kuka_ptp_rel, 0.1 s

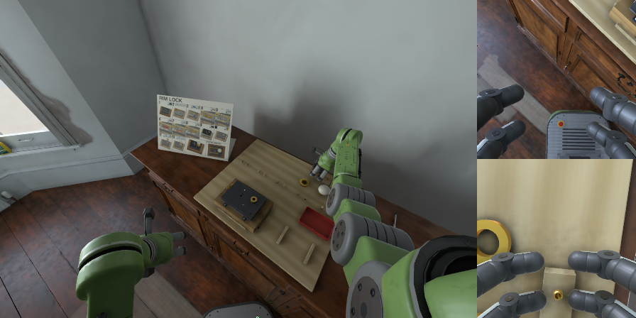R joints 30 53 -4 47 155 114 151, 624 -452 984, 13 18 -98, 79 -61 0, 18, tips 18 -17 131, 18 17 131, -18 17 131, -18 -17 131. L joints -12 -66 66 134 49 -141 154, 311 169 1151, 42 0 -91, 0 -100 0, 58, tips 18 37 147, 18 -37 147, -18 -37 147, -18 37 147. Torso joints 842. Base. Camera 112 -11 1689, 68 -8 -73, -12 -99 0

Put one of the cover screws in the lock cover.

R: PTP_REL {A1 0.00, A2 0.12, A3 -0.07, A4 -0.20, A5 0.10, A6 -0.20, A7 0.07}
R: GRIP(18.1)
L: GRIP(58.1)
